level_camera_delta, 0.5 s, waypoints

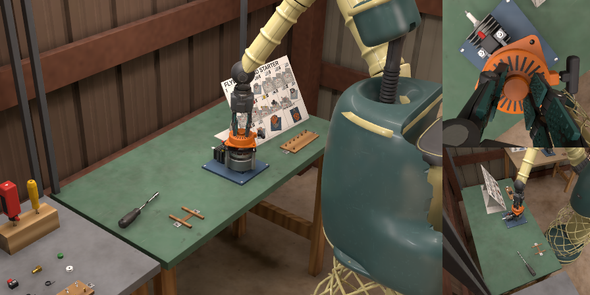R 81 1100 2030, 0 100 1, 99 0 -15, 32. Base. Camera 1279, 0 50 86, 100 0 0

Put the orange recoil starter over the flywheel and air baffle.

R500505500500500500468 B500500500
